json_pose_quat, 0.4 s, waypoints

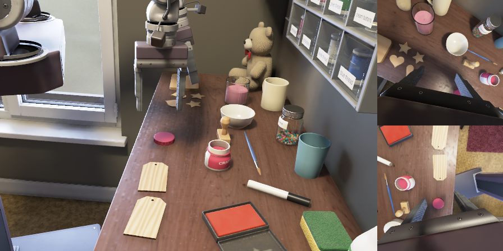R 364 -215 140, -1 0 -100, -100 9 1, 82. L 505 -18 139, 27 -12 -96, -9 -99 10, 92. Camera 195 -921 461, 29 84 -46, 95 -30 6
{"right": {"position": [0.364, -0.215, 0.140], "rotation": [0.005, 0.673, -0.739, -0.002], "gripper": 0.082}, "left": {"position": [0.505, -0.018, 0.139], "rotation": [0.056, 0.988, -0.039, 0.139], "gripper": 0.092}}

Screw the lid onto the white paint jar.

{"right": {"position": [0.394, -0.154, 0.078], "rotation": [0.000, 0.914, -0.407, -0.002]}, "left": {"position": [0.505, -0.017, 0.139], "rotation": [0.057, 0.988, -0.039, 0.141]}}
